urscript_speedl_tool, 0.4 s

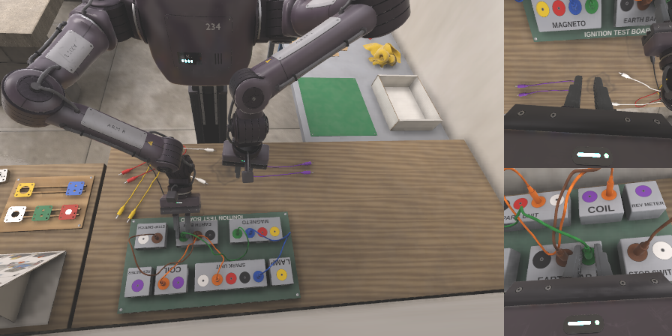R -140 796 215, 6 65 -76, -100 0 -8, 18. L 32 637 345, 0 100 0, -100 0 6, 18. Base. Camera 1722, 8 87 49, 100 -9 0

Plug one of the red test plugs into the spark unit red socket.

speedl(in_tool([-0.001, -0.001, -0.004, 0.00, 0.00, 0.00]), a=5) # right
rq_move(194) # right
speedl(in_tool([0.001, 0.002, -0.003, 0.00, 0.00, 0.00]), a=5) # left
rq_move(214) # left
set_base([0.000, 0.000, 0.000])
